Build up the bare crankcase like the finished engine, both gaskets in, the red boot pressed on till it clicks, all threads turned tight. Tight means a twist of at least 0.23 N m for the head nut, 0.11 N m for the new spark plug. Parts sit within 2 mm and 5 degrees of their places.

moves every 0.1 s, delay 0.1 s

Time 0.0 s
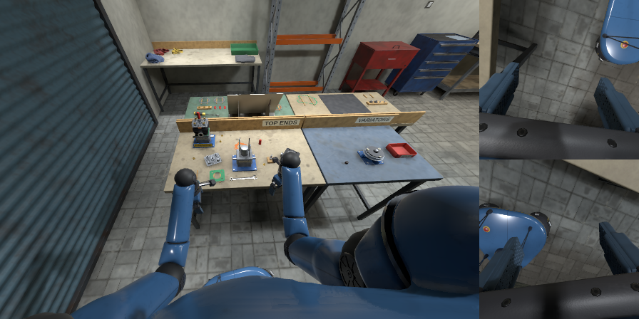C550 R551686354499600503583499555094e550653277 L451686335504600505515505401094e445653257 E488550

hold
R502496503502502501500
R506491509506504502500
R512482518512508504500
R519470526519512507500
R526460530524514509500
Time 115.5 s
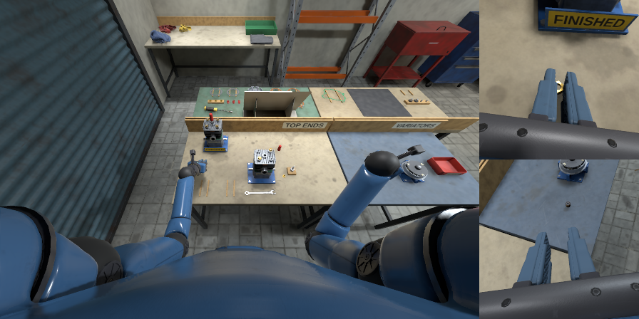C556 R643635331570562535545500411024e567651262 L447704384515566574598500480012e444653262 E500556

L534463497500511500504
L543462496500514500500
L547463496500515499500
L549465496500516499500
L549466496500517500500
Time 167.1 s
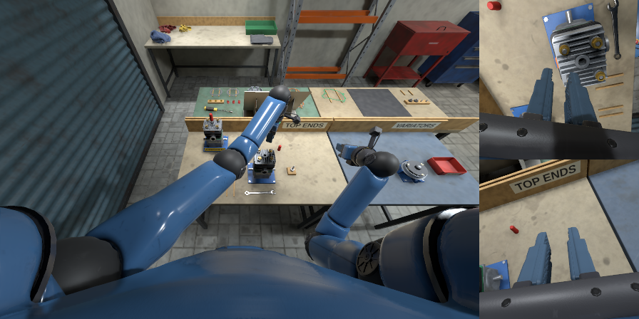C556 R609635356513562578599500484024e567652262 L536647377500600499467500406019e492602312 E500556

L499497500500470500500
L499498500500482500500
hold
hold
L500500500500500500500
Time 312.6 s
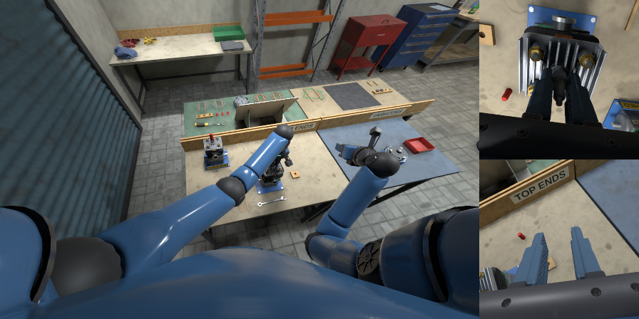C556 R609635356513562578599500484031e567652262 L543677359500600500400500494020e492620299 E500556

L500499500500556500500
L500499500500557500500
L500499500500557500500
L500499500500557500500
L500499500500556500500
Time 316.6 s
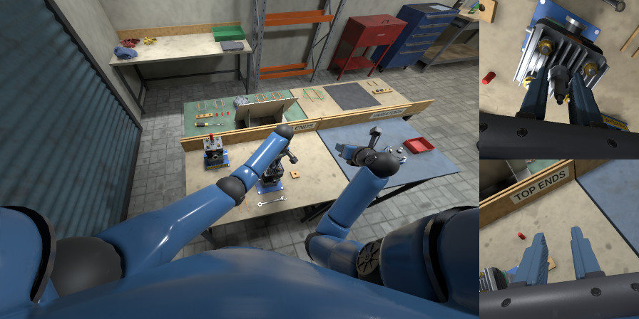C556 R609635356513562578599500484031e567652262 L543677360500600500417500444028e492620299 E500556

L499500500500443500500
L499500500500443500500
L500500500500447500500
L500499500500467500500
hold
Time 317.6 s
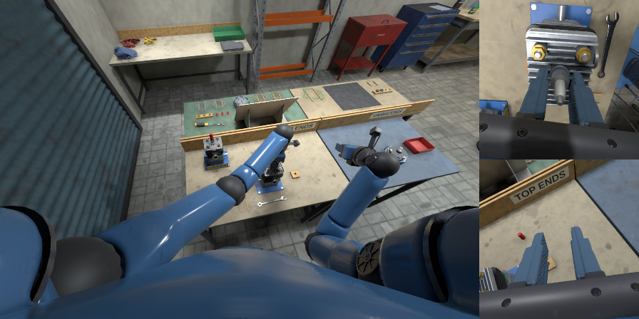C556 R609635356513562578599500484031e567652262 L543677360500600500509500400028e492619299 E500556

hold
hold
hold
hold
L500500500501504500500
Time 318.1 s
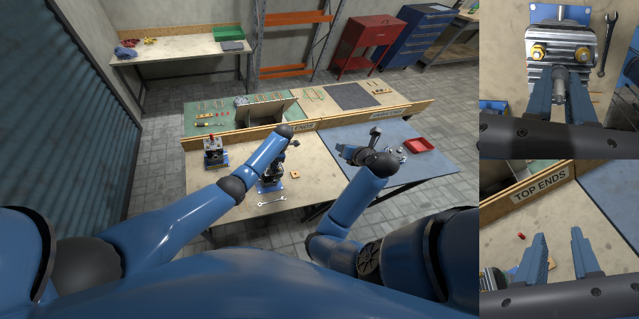C556 R609635356513562578599500484031e567652262 L543677360500600499508499400020e492619299 E500556

L500500500501524499496
L500500500500545499500
L500500500500555500500
L500500500500557500500
L500500500500557500500
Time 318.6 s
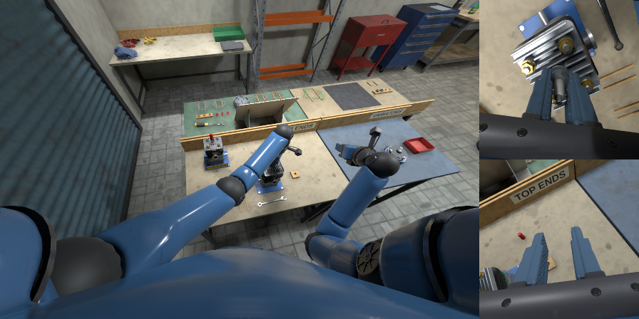C556 R609635356513562578599500484031e567652262 L543677360500600500443500418020e492620299 E500556

L500500500500557500500
L500500500500557500500
L500500500500557500500
L500500501500557500500
L500500501500557500500
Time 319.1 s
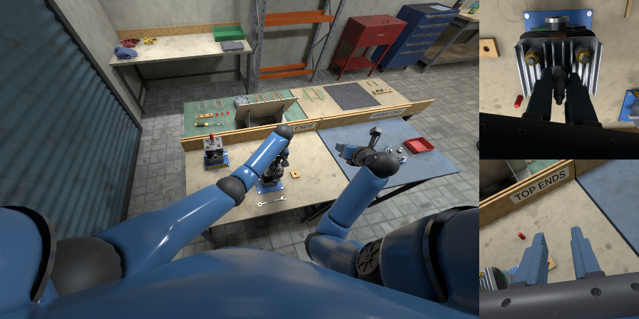C556 R609635356513562578599500484031e567652262 L543677360500600500401500512020e492620299 E500556

L500500500500557500500
L500500500500557500500
L500500500500557500500
L500500500500557500500
L500500500500557500500
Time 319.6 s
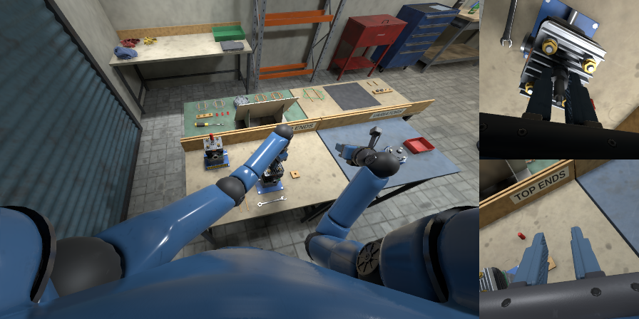C556 R609635356513562578599500484031e567652262 L543677360500600500465500594020e492620299 E500556

L500500500500557500500
L500500500500558500500
L500500500500557500500
L500500500500557500500
L500500500500557500500
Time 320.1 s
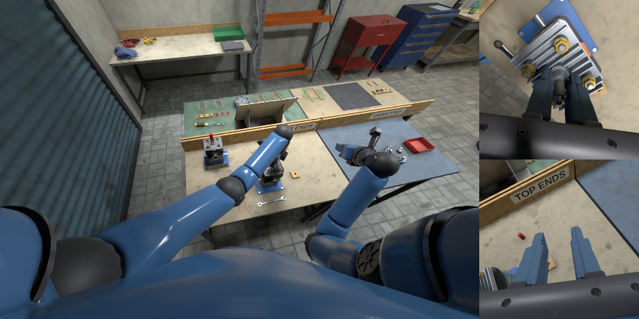C556 R609635356513562578599500484031e567652262 L543677360500600500567500574020e491620299 E500556

L500500500500557500500
L500500500500557500500
L500500500500557500500
L500500500500553500510
L500500500500533500508
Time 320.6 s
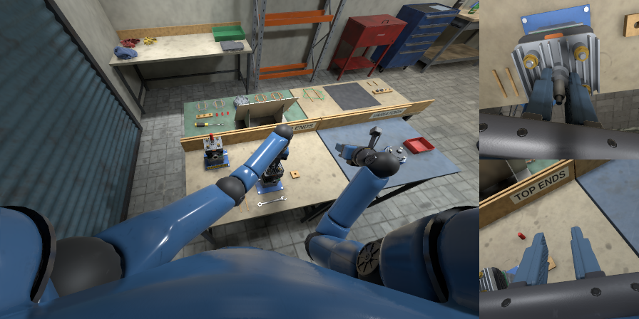C556 R609635356513562578599500484031e567652262 L543677360500600500597500476020e491620299 E500556

L500500500500512500500
hold
L500500500500496500500
L500500500500475500500
L500499500500454500500
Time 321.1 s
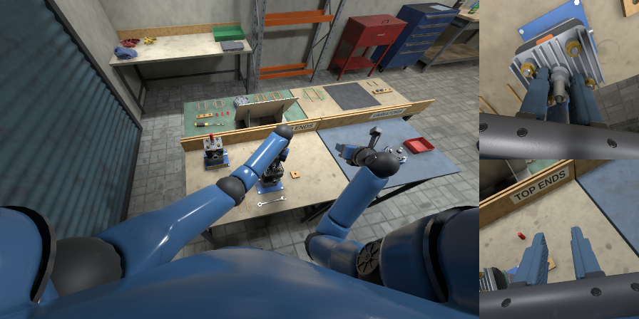C556 R609635356513562578599500484031e567652262 L543677360500600500593500464028e492620299 E500556

L500499500500445500500
L500499500500443500500
L500500500500443500500
L500500499500443500500
L499500499500443500500
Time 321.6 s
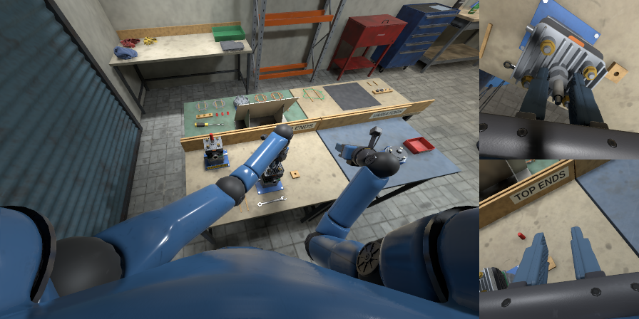C556 R609635356513562578599500484031e567652262 L543677360500600500584500554028e492620299 E500556

L499500500500443500500
L500500500500443500500
L500499500500443500500
L500499500500443500500
L500500500500443500500
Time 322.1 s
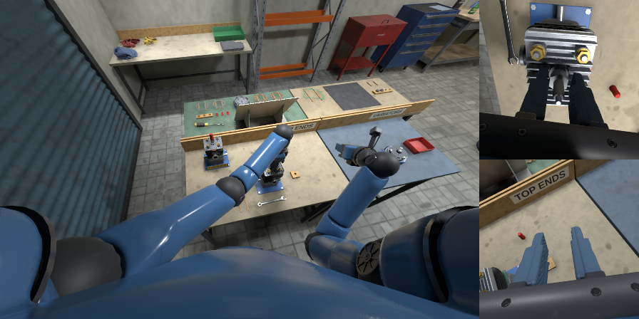C556 R609635356513562578599500484031e567652262 L543677360500600500480500598028e491620299 E500556

L500500499500443500500
L500500499500443500500
L500500500500442500500
L500499500500443500500
L500499500500443500500
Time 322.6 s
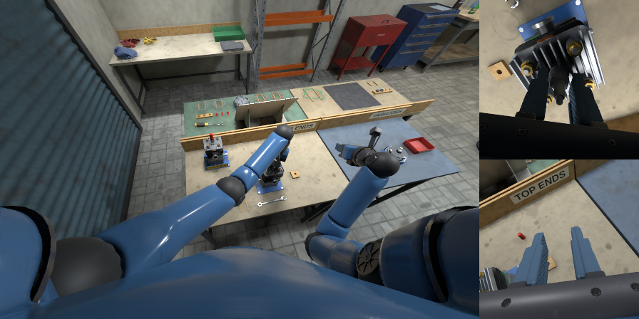C556 R609635356513562578599500484031e567652262 L543677360500600500404500527028e492620299 E500556

L500500500500443500500
L500500500500443499500
L500499500500443499500
L499499500500443500500
L499500500500443500500
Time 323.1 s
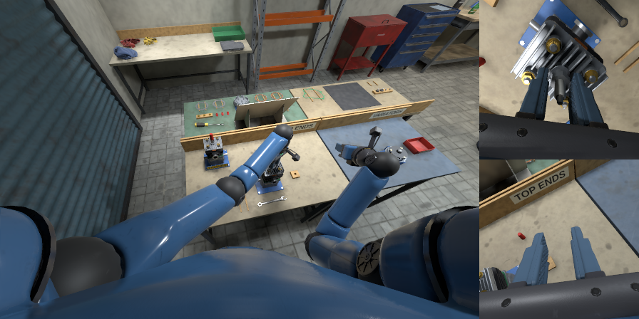C556 R609635356513562578599500484031e567652262 L543677360500600500431500427028e491620299 E500556

L500500499500443500500
L500500499500447500489
L500500500500467500500
L500500500500489500500
hold
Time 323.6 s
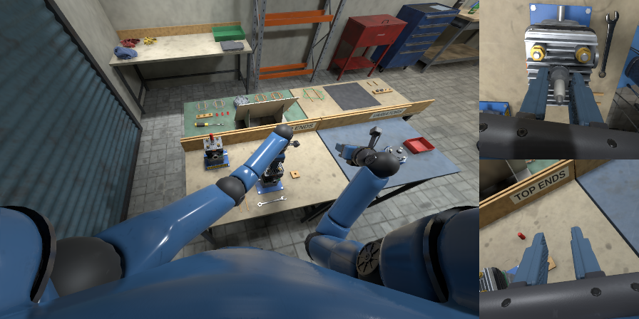C556 R609635356513562578599500484031e567652262 L543677360500600500508500400028e491620299 E500556

L500499500500500500500
hold
L500499500500504500500
L500499500500524500496
L500499500500546500500
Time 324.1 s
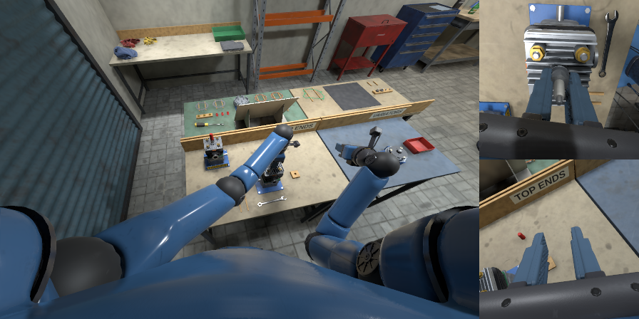C556 R609635356513562578599500484031e567652262 L543677360500600500501500400020e491620299 E500556

L500499500500555500500
L500499500500557500500
L500499500500557500500
L500499500500557500500
L500499500500557500500
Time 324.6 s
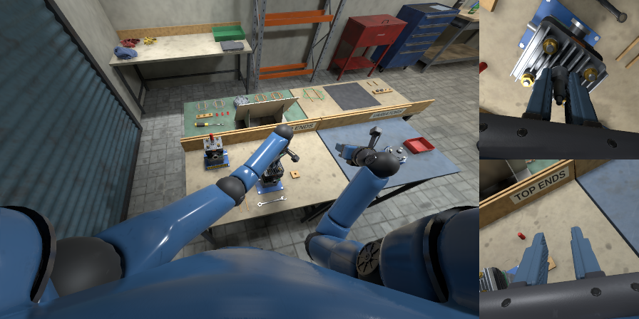C556 R609635356513562578599500484031e567652262 L543677359500600500414500449020e492620299 E500556

L500499500500557500500
L500499500500557500500
L500499500500557500500
L500499500500557500500
L500499500500557500500
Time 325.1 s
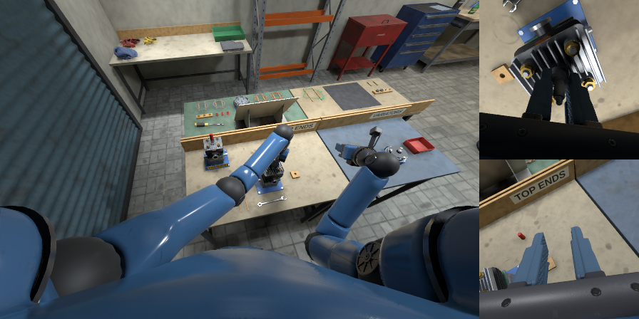C556 R609635356513562578599500484031e567652262 L543677359500600500415500553020e492620299 E500556

L500499500500557500500
L500499500500557500500
L500499500500558500500
L500499500500557500500
L500499500500557500500
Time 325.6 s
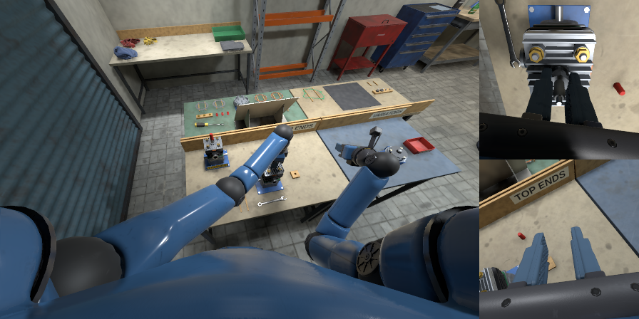C556 R609635356513562578599500484031e567652262 L543677360500600500508500600020e491620299 E500556

L500499500500557500500
L500499500500557500500
L500499500500557500500
L500499500500557500500
L500499500500557500500
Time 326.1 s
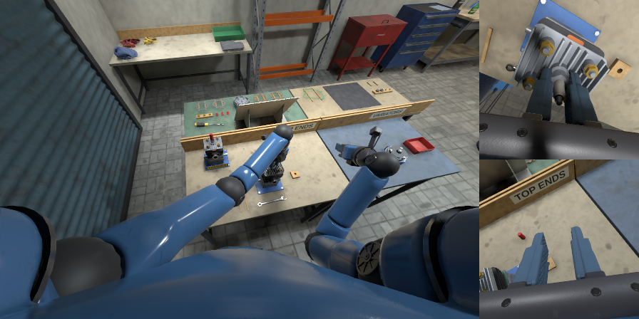C556 R609635356513562578599500484031e567652262 L543677360500600500592500539020e491620299 E500556

L500499500500557500500
L500499500500553500500
L500499500500533500500
L500499500500512500500
hold
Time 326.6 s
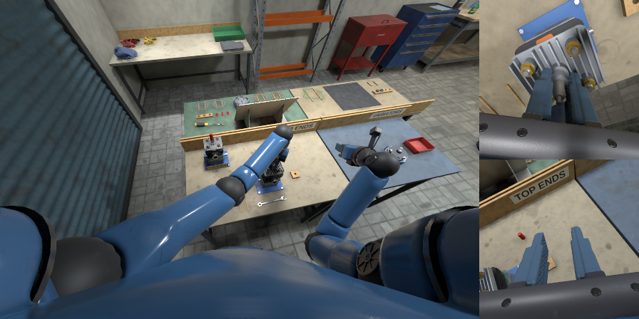C556 R609635356513562578599500484031e567652262 L543678360500600500591500458020e491620299 E500556

hold
L500499500500500500510
L500499500500500500508
hold
hold
L500500500500496500500
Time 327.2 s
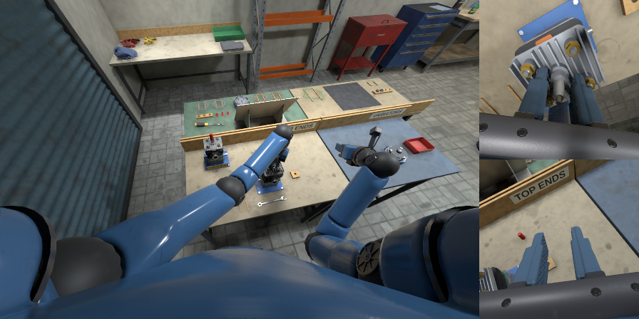C556 R609635356513562578599500484031e567652262 L543677360500600500590500457028e491620299 E500556

L500500500500476500500
L499500500500454500500
L499500499500444500500
L500500499500443500500
L500500500500443500500
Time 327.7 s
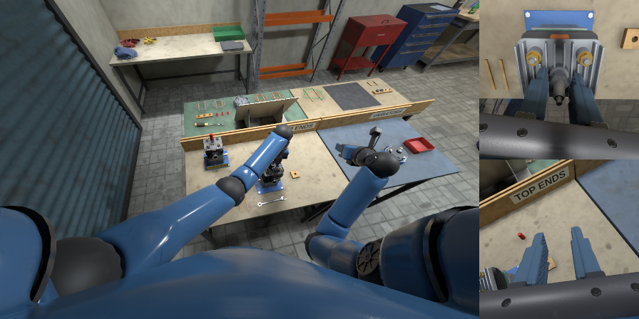C556 R609635356513562578599500484031e567652262 L543677360500600500599500514028e491620299 E500556

L500500500500443500500
L500500500500443500500
L500500499500443500500
L500499499500443500500
L500499500499443500500
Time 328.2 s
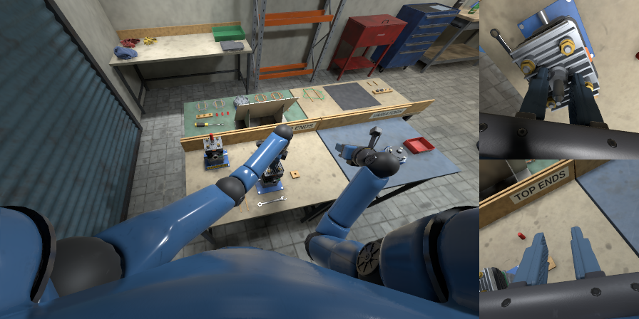C556 R609635356513562578599500484031e567652262 L543677360500600500534500594028e491620298 E500556

L500500500499443500500
L499500500500443500500
L500499500500443500500
L500499500500443500500
L500500500500443500500
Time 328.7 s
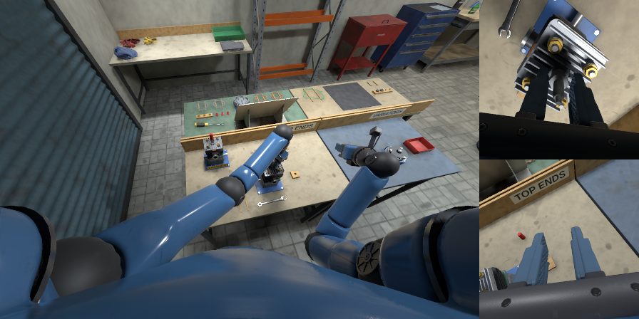C556 R609635356513562578599500484031e567652262 L543677360500600500432500573028e491620299 E500556

L500500499500443500500
L500500500500443500500
L500500500500443500500
L500499500500443500500
L500499500500443500500
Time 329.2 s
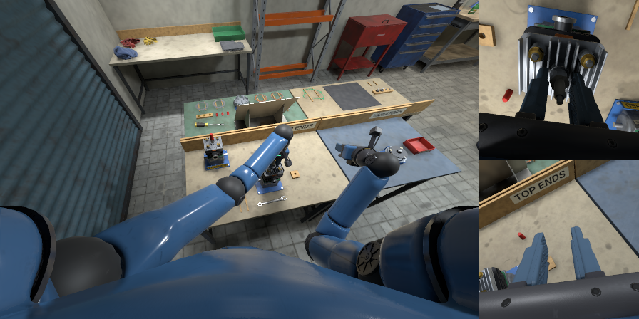C556 R609635356513562578599500484031e567652262 L543678360500600500404500473028e492620299 E500556

L500499500500443500500
L499500500500443500500
L500500500500443500500
L500500499500447500489
L500499499500467500500
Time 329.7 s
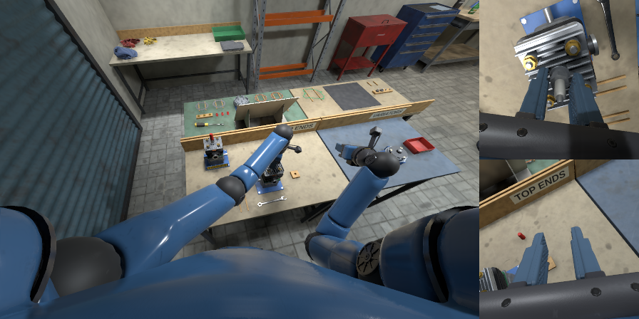C556 R609635356513562578599500484031e567652262 L543678360500600500479500402028e492619299 E500556

hold
hold
L500500500500504500500
L500500500500524500496
L500500500500546500500
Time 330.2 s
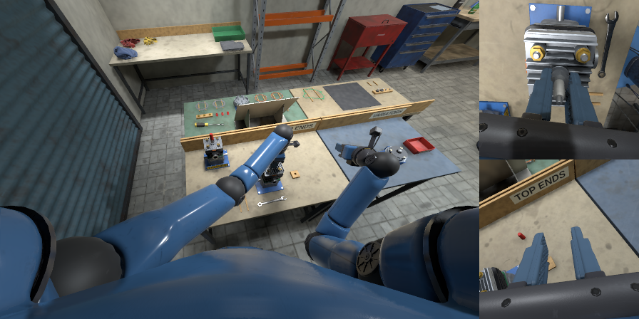C556 R609635356513562578599500484031e567652262 L543677360500600500506500400020e492620299 E500556

L500500500500555500500
L500500500500557500500
L500500500500557500500
L500500500500557499500
L500500500500557499500
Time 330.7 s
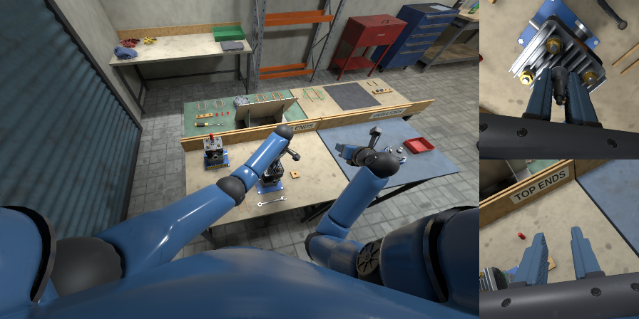C556 R609635356513562578599500484031e567652262 L543677360500600500420500440020e492620299 E500556

L500500500500557500500
L500500500500557500500
L500500500500557500500
L500500500500557500500
L500500500500557500500
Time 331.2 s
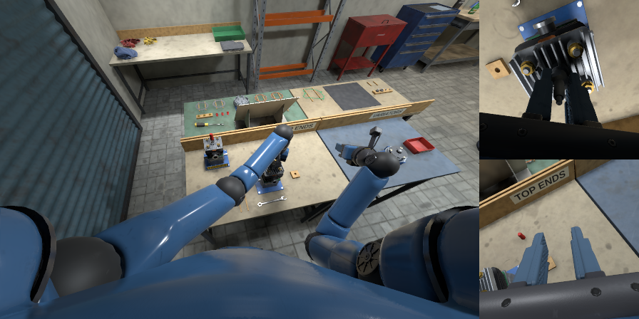C556 R609635356513562578599500484031e567652262 L543678360500600500410500543020e492620299 E500556

L500500500500557500500
L500500500500557500500
L500500500500557500500
L500500500500557500500
L500500500500558500500
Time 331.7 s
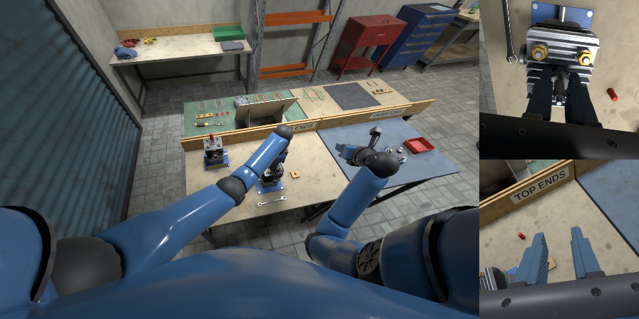C556 R609635356513562578599500484031e567652262 L543678360500600500497500600020e492620299 E500556

L500500500500557500500
L500500500500557500500
L500500500500557500500
L500500500500557500500
L500500500500557500500
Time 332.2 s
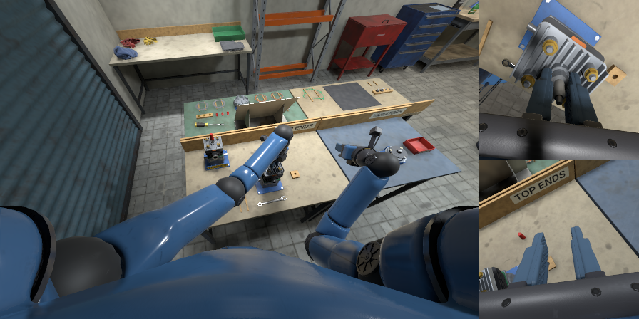C556 R609635356513562578599500484031e567652262 L543678360500600500587500549020e492620299 E500556

L500500500500557500500
L500500500500553500510
L500500500500533500508
L500500500500512500500
hold
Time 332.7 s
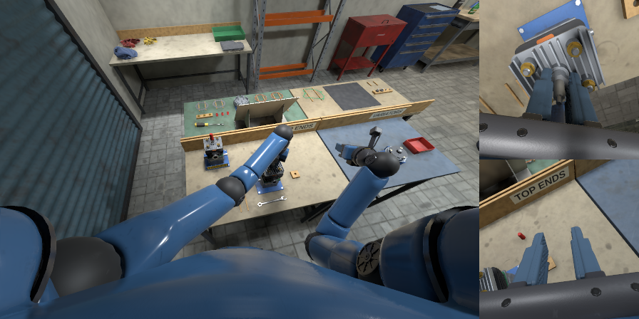C556 R609635356513562578599500484031e567652262 L543678360500600500591500459020e491620299 E500556

hold
hold
L500499500500496500500
L500499500500476500500
L500500500500454500500
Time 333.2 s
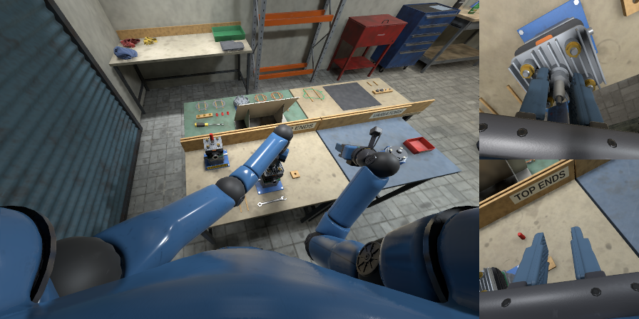C556 R609635356513562578599500484031e567652262 L543678360500600500591500459028e491620299 E500556

L500500500500445500500
L500499500500443500500
L500499500500443500500
L500500499500443500500
L500500499500443500500
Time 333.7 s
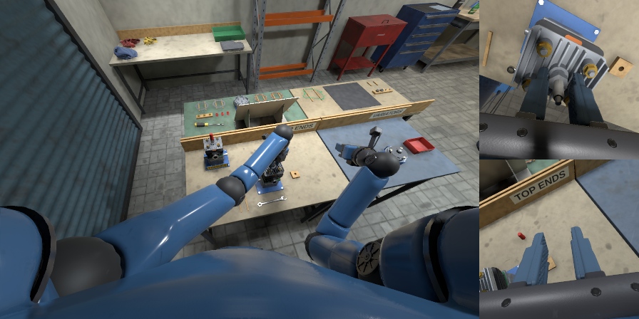C556 R609635356513562578599500484031e567652262 L543678360500600500584500554028e492620299 E500556

L499500500500443500500
L499500500500443500500
L500500500500443500500
L500499500500443500500
L500499500500443500500
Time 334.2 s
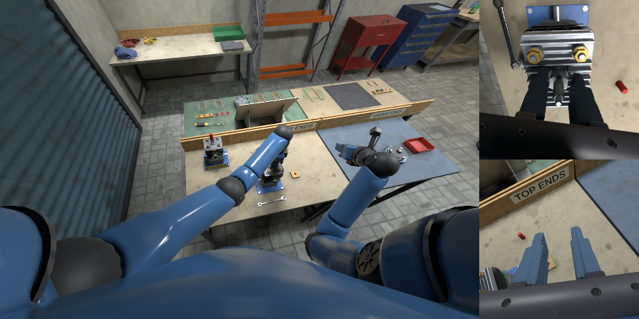C556 R609635356513562578599500484031e567652262 L543678360500600500491500600028e491620299 E500556

L500500499500443500500
L500500499500443500500
L500500500500443500500
L500499500500443500500
L500499500500443500500
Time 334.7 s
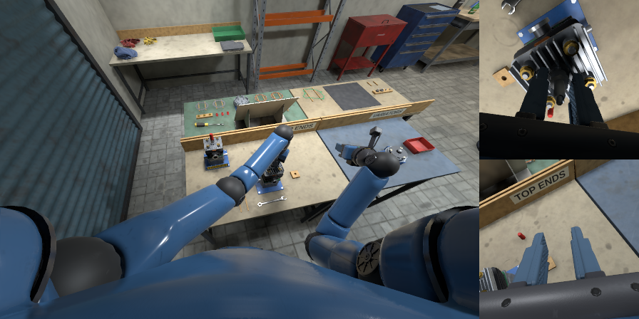C556 R609635356513562578599500484031e567652262 L543678360500600500412500548028e492620299 E500556

L500500500500443499500
L500500500500443499500
L499500500500443500500
L499499500500443500500
L500499500500443500500
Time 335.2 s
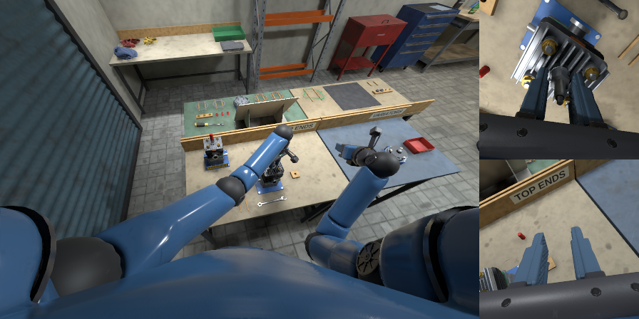C556 R609635356513562578599500484031e567652262 L543678360500600500424500435028e492620299 E500556

L500500499500443500500
L500500499500447500500
L500500500500467500500
L500499500500488500500
hold
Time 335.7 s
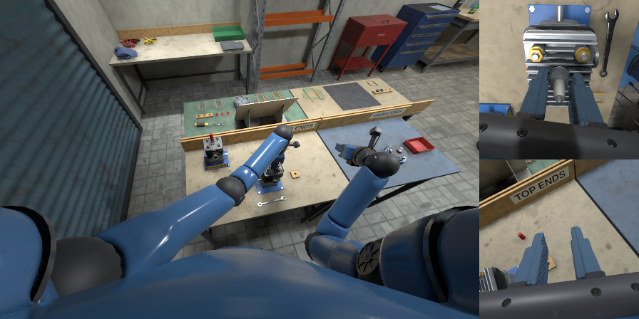C556 R609635356513562578599500484031e567652262 L543678360500600500507500400028e491620299 E500556

L500500500
hold
L500500500500501500487
hold
L500499500500500500500
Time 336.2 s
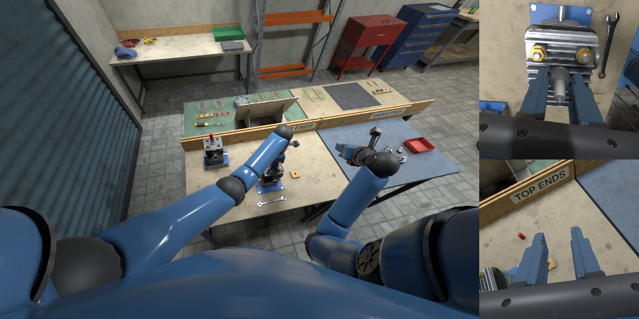C556 R609635356513562578599500484031e567652262 L543678360500600500508500400028e492620299 E500556

hold
hold
hold
L500500500500504500500
L500500500500524500500
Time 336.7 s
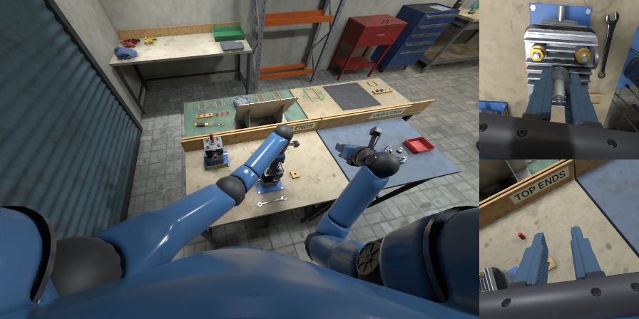C556 R609635356513562578599500484031e567652262 L543678360500600500508500400020e492620299 E500556

L500500500500546500494
L500500500500555500500
L500500500500557500500
L500500500500557500500
L500500500500557499500
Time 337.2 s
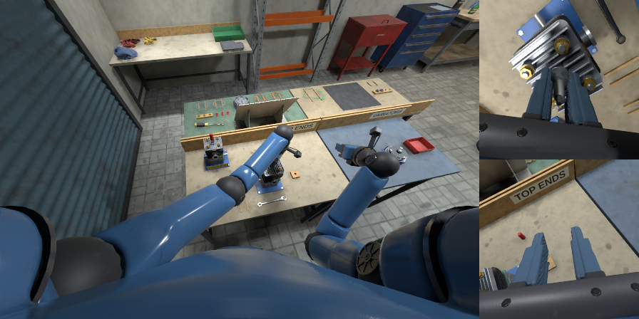C556 R609635356513562578599500484031e567652262 L543678360500600500434500425020e492620299 E500556

L500500500500557499500
L500500501500557500500
L500500501500557500500
L500500501500557500500
L500500501500557500500
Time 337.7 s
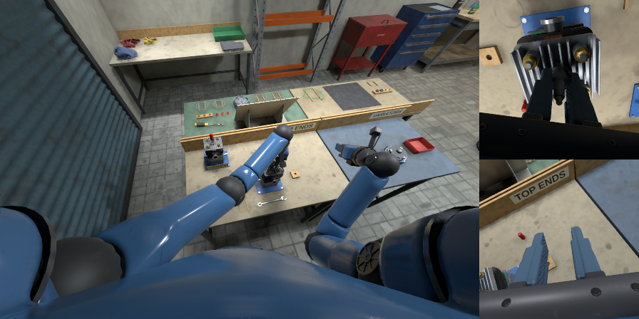C556 R609635356513562578599500484031e567652262 L543678360500600500401500513020e492620299 E500556

L500500500500558500500
L500500500500558500500
L500500500500557500500
L500500500500557500500
L500500500500557500500
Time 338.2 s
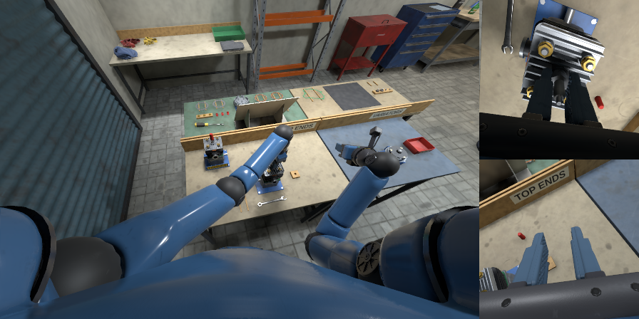C556 R609635356513562578599500484031e567652262 L543678360500600500476500597020e492620299 E500556

L500500500500557500500
L500500500500557500500
L500500500500557500500
L500500500500554500500
L500500500500534500500
